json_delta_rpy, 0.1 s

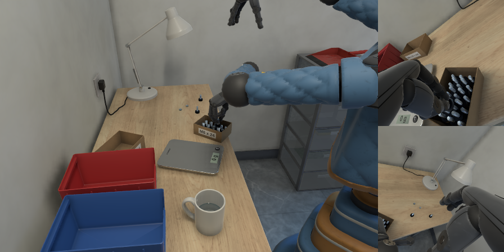R 551 3 1210, 0 0 -100, 100 0 0, 96, tips 17 -13 122, 29 106 124, 6 107 125, -18 107 121. L 570 121 860, 0 0 -100, -60 -80 0, 0, tips 17 -39 124, 24 -52 125, 6 -55 125, -13 -41 64. Camera 26 893 1384, 58 -63 -51, -75 -67 -2

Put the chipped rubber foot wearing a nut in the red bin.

{"left": {"position": {"x": -0.1, "y": 0.1, "z": 10.5}}}
